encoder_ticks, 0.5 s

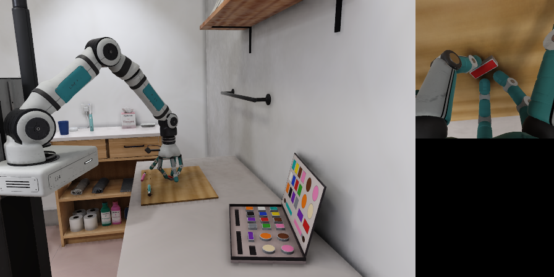R joints -56 43 96 0 41 10, 377 467 30, 0 0 -100, 71 71 0, 28, tips 0 -22 147, 113 -37 129, 13 18 147, -13 18 147, -108 -35 134. Torso joints 663. Base. Camera 717 -851 474, -12 97 -20, 99 12 -2
1414,2533,3146,2052,2512,2165,28,0,-22,147,113,-37,129,13,18,147,-13,18,147,-108,-35,134,663,0,0,2048

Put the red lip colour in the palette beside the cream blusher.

1413,2537,3150,2049,2500,2169,14,0,-14,146,113,-37,129,9,14,146,-9,13,146,-113,-37,129,663,0,0,2048
